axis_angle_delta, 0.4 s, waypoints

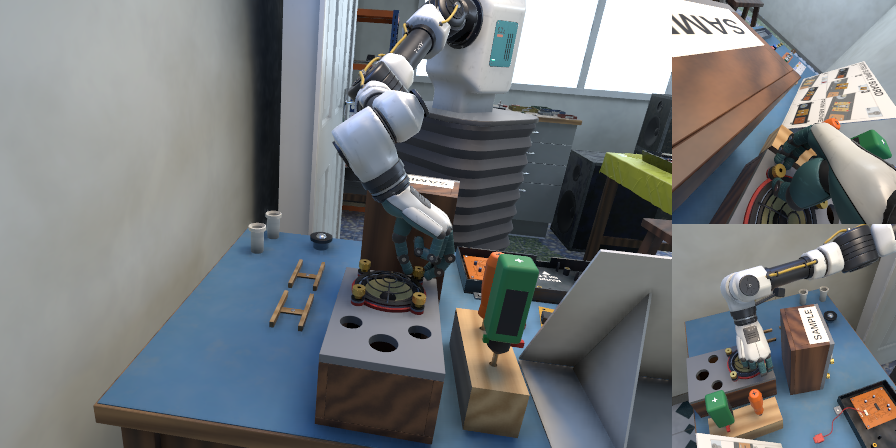R 425 -572 138, 0 0 -100, 65 76 1, 17, tips 14 32 124, 24 64 125, 6 64 126, -10 40 62, -22 40 56. Base. Camera 879 -1057 456, -76 54 -36, 55 83 7

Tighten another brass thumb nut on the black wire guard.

position: -0.2 -0.1 -0.2; rotation: -0.48 0.54 -0.69 0.5; gripper: 1.0; thumb: 0.1 0.3 0.0; index: -0.1 -0.4 0.0; middle: 0.0 -0.6 -0.1; ring: 0.0 0.0 0.4; little: 0.1 -0.1 0.2
base: 0.0 0.0 0.0
